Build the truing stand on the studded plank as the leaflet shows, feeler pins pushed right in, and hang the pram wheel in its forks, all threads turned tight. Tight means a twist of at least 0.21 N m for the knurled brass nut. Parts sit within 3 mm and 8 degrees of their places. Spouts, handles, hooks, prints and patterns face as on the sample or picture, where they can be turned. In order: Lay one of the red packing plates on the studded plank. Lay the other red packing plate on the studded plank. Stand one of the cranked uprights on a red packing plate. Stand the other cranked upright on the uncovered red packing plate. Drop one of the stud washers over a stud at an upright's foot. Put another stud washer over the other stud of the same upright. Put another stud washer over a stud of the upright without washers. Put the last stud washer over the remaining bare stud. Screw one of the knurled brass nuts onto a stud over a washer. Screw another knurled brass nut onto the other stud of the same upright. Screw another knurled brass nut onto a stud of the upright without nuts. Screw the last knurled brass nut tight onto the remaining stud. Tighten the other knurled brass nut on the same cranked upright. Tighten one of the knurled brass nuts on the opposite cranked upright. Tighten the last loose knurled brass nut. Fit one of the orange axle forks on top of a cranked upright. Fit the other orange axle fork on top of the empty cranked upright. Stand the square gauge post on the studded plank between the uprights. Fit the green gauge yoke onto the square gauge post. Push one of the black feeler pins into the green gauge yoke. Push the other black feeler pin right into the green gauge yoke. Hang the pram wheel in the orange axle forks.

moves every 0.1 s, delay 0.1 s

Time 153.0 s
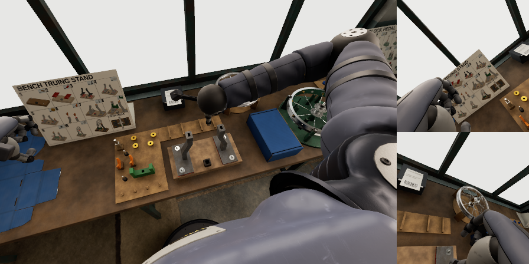C557 R510626352501600500523500597027t515517625i515576626m506544574r490540566l478539559e583556338 L397598306496598520520521404021t517478606i517428608m506457574r490460566l479461560e367552201 E473557

R449493522501487501500t500503499i500495499m500499500r500500501
R447496517501487500500t499500500i499501500m500500502
R445499512500486500500t500505499i500496499m500500499r500500499
R445505506500486501500t500507499i500494499m500500497r500500497l500500498
R445508501500487501500t500499500i500501500m500500501r500500501l500500501e458504504
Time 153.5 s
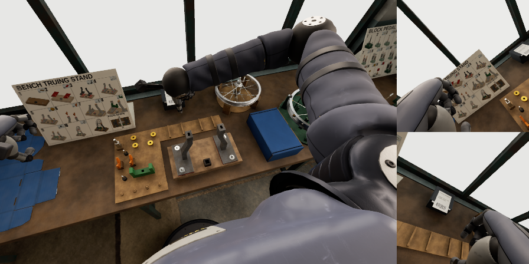C557 R482624362501600499498501600021t515522624i515571625m506543573r490540565l479539559e562553344 L397597306496598520520521404021t517478606i517428608m506457574r490460566l479461560e367552201 E473557

R446512496501487501500t500497501m500500502l500500501e456506501 Le500496500
R447517492501487501500i500504501r500500502e457510498
R450524490500487501500e459517495
R456532491500487500500e463520493
R464540493501488500500e469524491
